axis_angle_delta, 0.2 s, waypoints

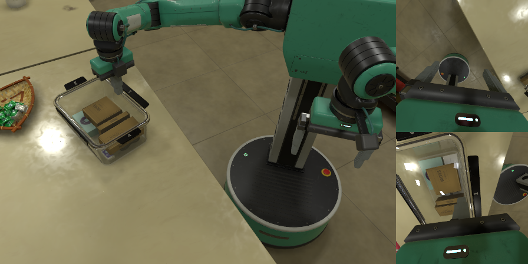R 363 -610 143, 1 0 -100, -85 53 -1, 0. L 576 -43 293, 0 0 -100, 0 -100 0, 110. Camera 1029 -187 799, -65 -17 -75, -27 96 1

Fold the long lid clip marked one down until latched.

right position: -3.6 2.1 -1.1; rotation: 0.37 0.93 0.03 0.8
left position: 0.0 -0.1 0.0; rotation: -0.20 -0.98 0.10 0.1
